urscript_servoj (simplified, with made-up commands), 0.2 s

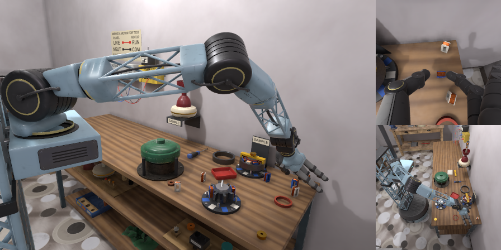R joints 44 75 41 73 -66 14 105, 974 -274 75, 60 6 -80, 9 -100 -1, 38, tips 0 -32 176, 30 122 159, 0 29 178, -30 125 157. Torso joints 632. Base. Camera 13 -741 583, 57 77 -29, 81 -59 3
servoj([0.7651, 1.3153, 0.7112, 1.2826, -1.1462, 0.2447, 1.8311])
rq_move(191)
set_thumb([0.000, -0.032, 0.176])
set_index([0.030, 0.122, 0.159])
set_middle([0.000, 0.029, 0.178])
set_ring([-0.030, 0.125, 0.157])
set_torso([0.632])
set_base([0.000, 0.000, 0.0000])

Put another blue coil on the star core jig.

servoj([0.8037, 1.3677, 0.7818, 1.2488, -1.1363, 0.2857, 1.7173])
set_index([0.030, 0.125, 0.157])
set_middle([0.000, 0.030, 0.179])
set_ring([-0.030, 0.124, 0.157])
set_base([0.000, 0.000, 0.0007])
